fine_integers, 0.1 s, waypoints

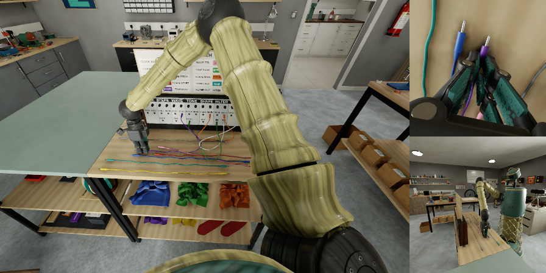R 793 -174 18, 0 0 -100, 76 -65 0, 9. Base. Head -37 40. Camera 117 -51 622, 61 -46 -65, -60 -80 0
79309,-17423,1768,28532,13121,8,852,0,0,0,-6451,7052

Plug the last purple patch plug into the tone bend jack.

79355,-17480,1504,28549,12964,101,29,4,-1,-1,-6449,7052
